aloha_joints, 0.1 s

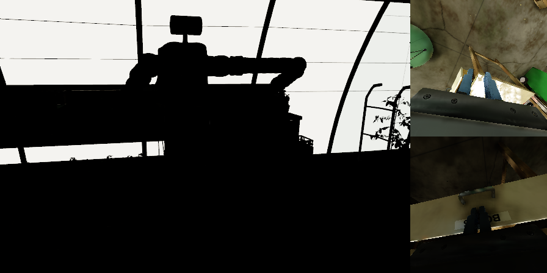R joints 55 26 -99 115 19 -86 97, 591 47 747, 52 -1 -85, 1 100 0, 6. L joints 108 83 -121 129 73 -68 -27, 589 451 998, 22 -1 -98, 94 25 21, 26. Torso joints 755. Base. Camera 2051 -315 1282, -95 22 -23, 22 97 1
[1.876, 1.445, -2.115, 2.246, 1.280, -1.195, -0.464, 0.23, 0.965, 0.455, -1.725, 2.002, 0.337, -1.503, 1.698, 0.06, 0.755, 0.000, 0.000, 0.000]

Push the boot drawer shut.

[1.876, 1.445, -2.115, 2.246, 1.279, -1.194, -0.464, 0.23, 0.984, 0.452, -1.724, 1.961, 0.326, -1.471, 1.685, 0.07, 0.755, 0.000, 0.000, 0.000]
